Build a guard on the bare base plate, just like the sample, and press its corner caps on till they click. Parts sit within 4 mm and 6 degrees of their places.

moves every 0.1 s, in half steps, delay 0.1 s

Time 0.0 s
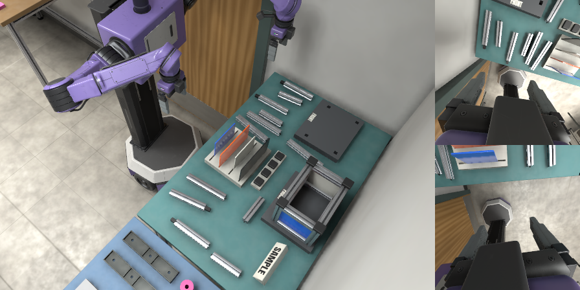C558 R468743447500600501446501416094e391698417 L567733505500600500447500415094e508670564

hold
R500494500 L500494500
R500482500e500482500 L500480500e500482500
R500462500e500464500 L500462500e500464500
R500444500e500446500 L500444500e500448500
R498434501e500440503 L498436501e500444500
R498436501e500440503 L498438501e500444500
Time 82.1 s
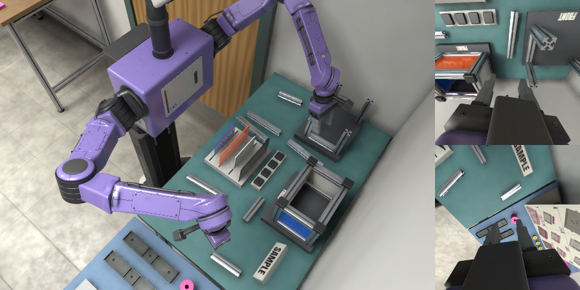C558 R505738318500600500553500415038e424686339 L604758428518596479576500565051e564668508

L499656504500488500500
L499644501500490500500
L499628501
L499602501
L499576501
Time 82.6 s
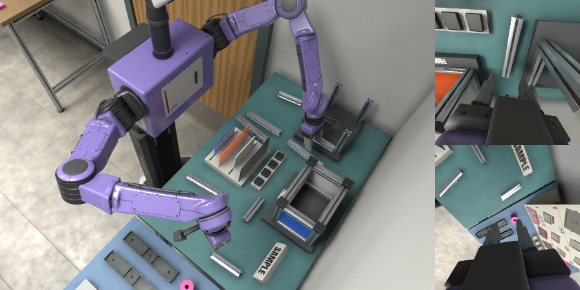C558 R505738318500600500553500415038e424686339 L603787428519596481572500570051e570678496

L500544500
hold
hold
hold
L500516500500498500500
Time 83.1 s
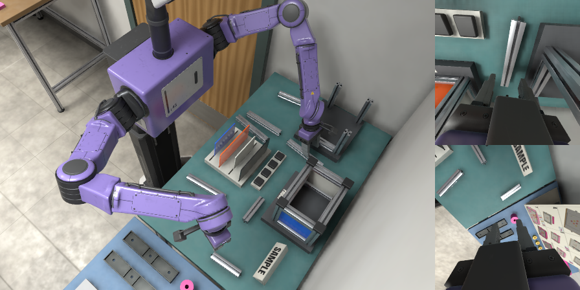C558 R505738318500600500553500415038e424686339 L603793428519596480572500570051e571680493

L499534499
L497554500499498499500
L497560500
L499558501
L500548500
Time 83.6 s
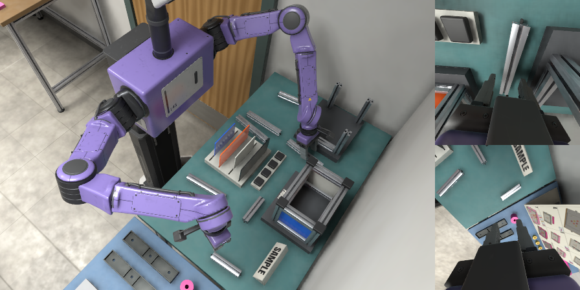C558 R505738318500600500553500415038e424686339 L603803428520596480571500570051e572684488

L501530501
L500514500
hold
hold
hold
L500500500500500500460
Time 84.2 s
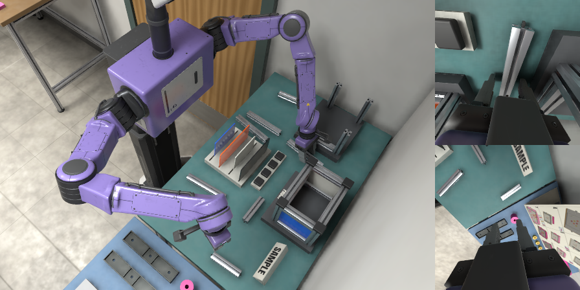C558 R505738318500600500553500415038e424686339 L603806428520596480571500570051e572687486

L500500500500500500460
L500500500500500500460
L500500500500500500490
L500500500500500500490
L500500500500500500490
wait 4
L499478501
L499454501
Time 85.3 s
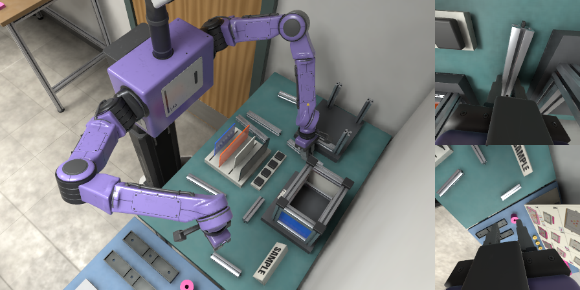C558 R505738318500600500553500415038e424686339 L603806428520596480571500570025e572686486

L499424499
L497408500e491458552
L500400500
L499398501
L500394500501498501500
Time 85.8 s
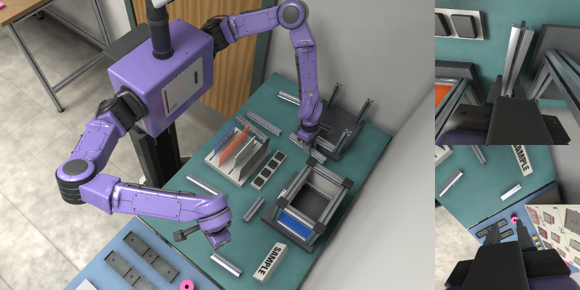C558 R505738318500600500553500415038e424686339 L603790428520596480571500570025e570677495

L500386500500494503500
L503370503503474506500
L507358507503454508500
L523360514504430510500
L540374522504416513500
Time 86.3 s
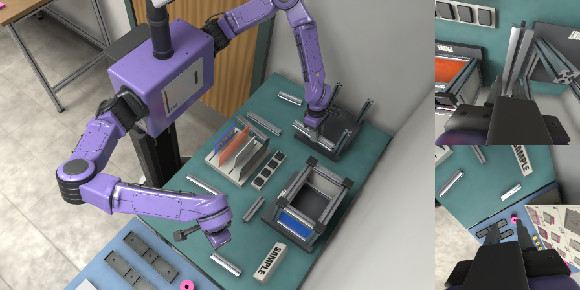C558 R505738318500600500553500415038e424686339 L604765429520597484559501581025e562666502

L564400534506408511500
L586424544506404508500
L603452552506404503500
L611472558506404500500
L615488559506404497500
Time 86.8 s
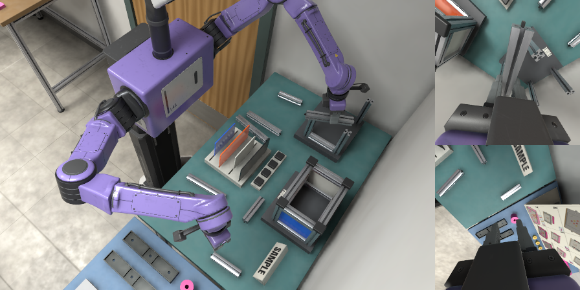C558 R505738318500600500553500415038e424686339 L619748437519598500496500600025e559662495

L615498559506404494500
L614508558507406490500
L610520556507410487500
L594542550507426487500
L574560538504446490500
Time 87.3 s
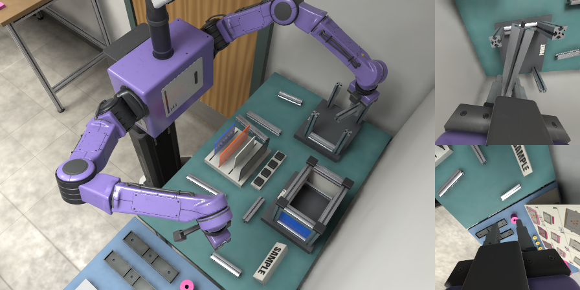C558 R505738318501600500553500415038e424686339 L643749449517597517434498575025e566676482

L544566523503468491500
L523558511
L506538503
hold
hold
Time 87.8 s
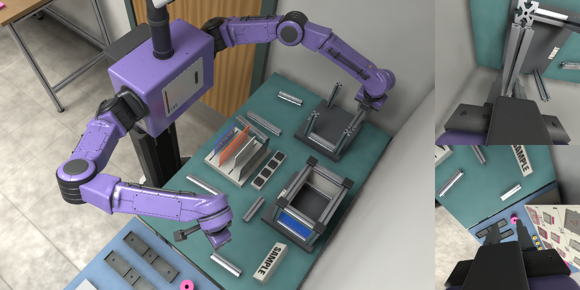C558 R505738318500600500553500415038e424686339 L650760453518596522421500561025e569685479

L499500501
hold
hold
hold
L499500501499500501500
L499502504
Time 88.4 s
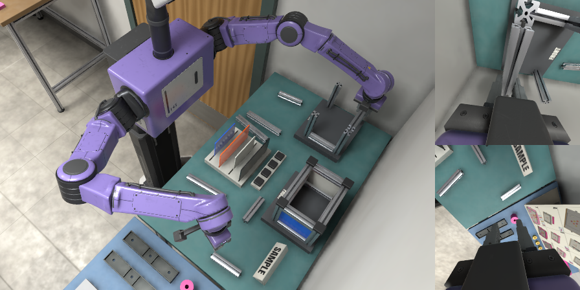C558 R505738318500600500553500415038e424686339 L650761453518596522421500562025e569685479

L499504504
L499504504499502501500
L499506501
L499508501
L500512500
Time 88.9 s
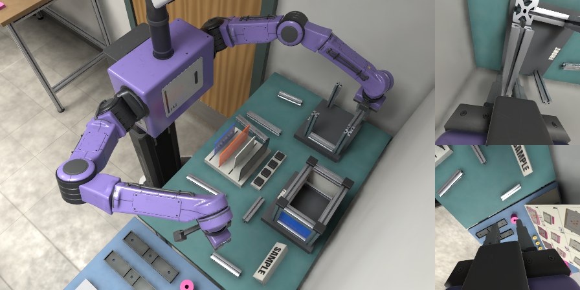C558 R505738318500600500553500415038e424686339 L650762454517596521422500562025e570685480

L500512500
L500512500
L499512501
L499512501
L499510501
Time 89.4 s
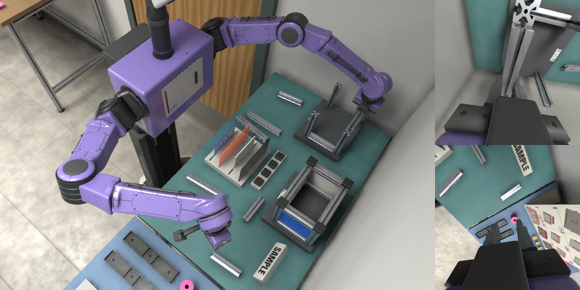C558 R505738318500600500553500415038e424686339 L650765454517596521422500562025e570686480

hold
hold
hold
hold
L499516499
L499534499
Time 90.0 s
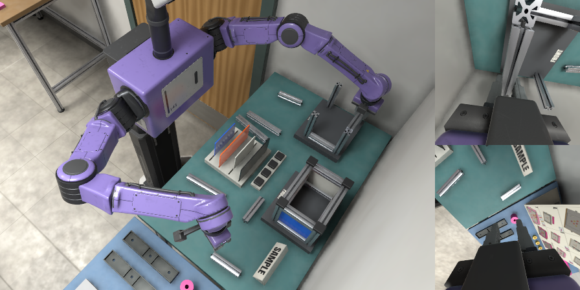C558 R505738318500600500553500415038e424686339 L650766454517596521422500562025e570687479

L499556499
L500568500
L500576500
L500576500
L500576500
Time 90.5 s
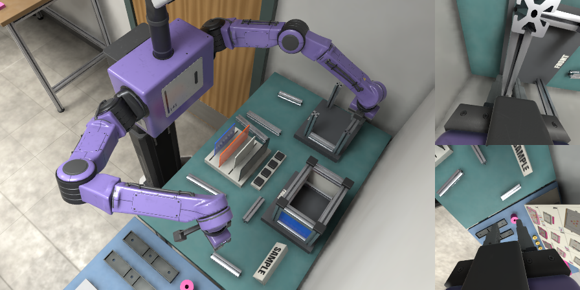C558 R505738318500600500553500415038e424686339 L650779454516596521422500562025e572695478

L500576500
L499576501
L500572500
L500562500
L500550500500500500500
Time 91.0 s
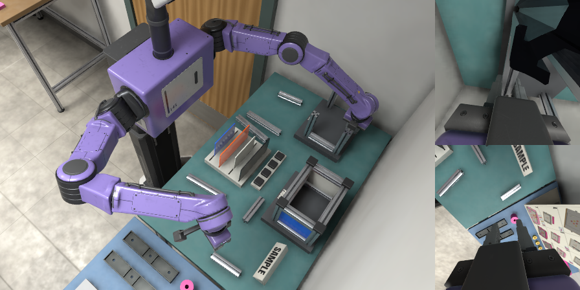C558 R505738318500600500553500415038e424686339 L650793454517596521422500562025e573704476

L499530501
hold
hold
hold
hold
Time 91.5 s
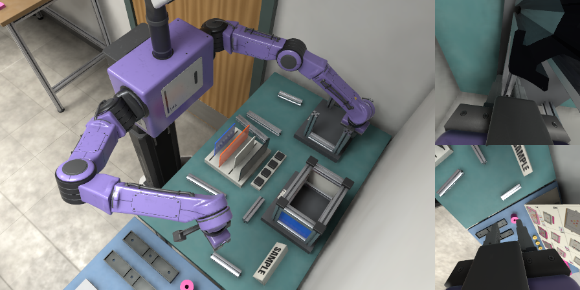C558 R505738318501600500553500415038e424686339 L650799454517596522422500562025e573709475

L500502500499500501513
hold
hold
hold
L499488501
L499466501
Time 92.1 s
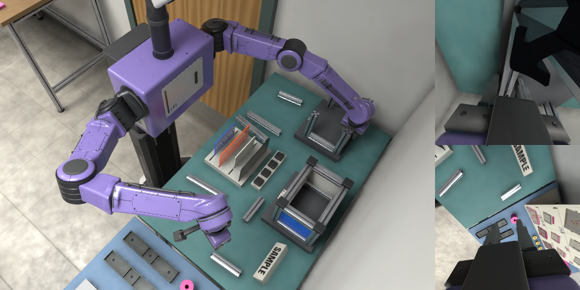C558 R505738318500600500553500415038e424686339 L650800454517596521422500562038e573709475

L500438500
L500414500
L500400500
L499394501
L497392500
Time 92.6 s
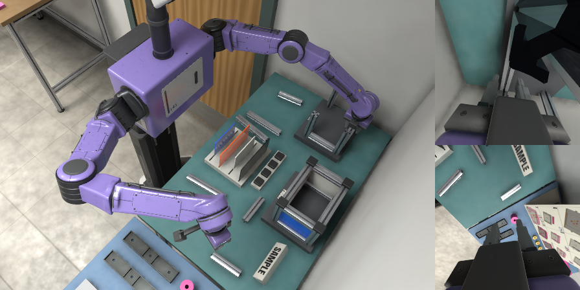C558 R505738318500600500553500415038e424686339 L650785454517596521422500562038e572696477

L500392500
L493394507501498501513
L483398517501496501500
L458422540499486501500e474410547
L425462569494468500500
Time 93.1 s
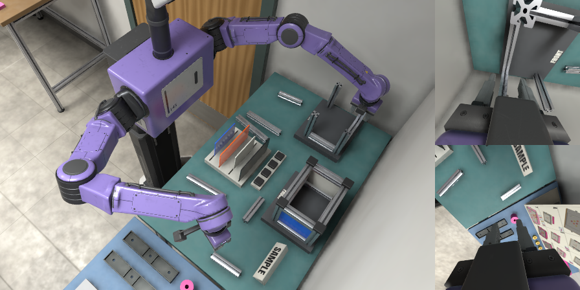C558 R505738318500600500553500415038e424686339 L649763455517596521421500561051e569681482

L400502592490446502500
L387530602489426503500
L387542602489412506500
L390548599490404507500
L391550598493402507500
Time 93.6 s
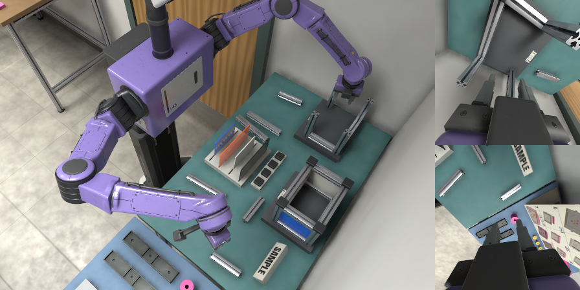C558 R505738318500600500553500415038e424686339 L629765473507598519402503522051e561664493

L391548598496402507500
L391548598500402506500
L391546598504402507500
L391548598506402508500
L393550596510402510500
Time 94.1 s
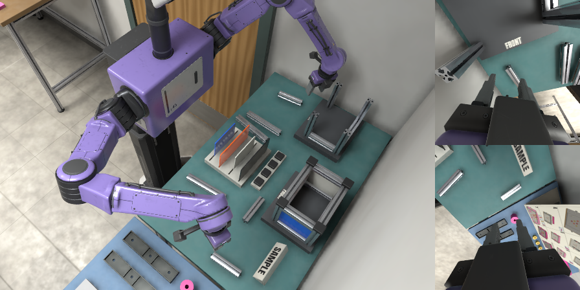C558 R505738318500600500553500415038e424686339 L606775493490598516411499454051e556659497

L400558589510412510500
L412564579510430507500
L433568560509452506500
L458564537506474503500
L482550516
